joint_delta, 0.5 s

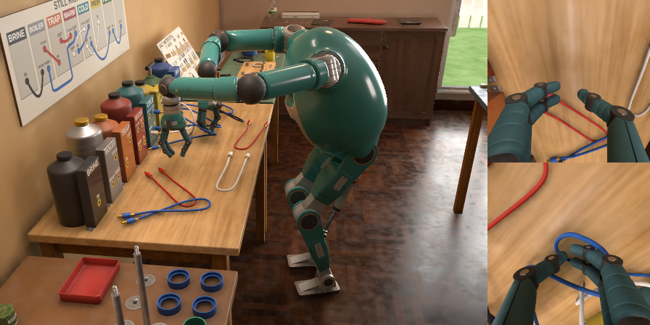R joints 112 32 -82 91 90 -80 48, 472 46 52, 1 3 -100, 81 58 3, 3, tips 0 -10 145, 12 10 146, -12 10 146. L joints 103 62 -78 76 92 -87 15, 598 279 70, -3 7 -100, -93 37 5, 26, tips 0 22 145, 12 -21 146, -12 -21 146. Torso joints 401. Base. Camera 525 1862 821, -9 -89 -45, -99 11 -2

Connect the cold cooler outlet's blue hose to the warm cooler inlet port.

R515504515497512478684522t500489500i500510500m500511500 L500500500500500500500501t500500500i500500500m500500500
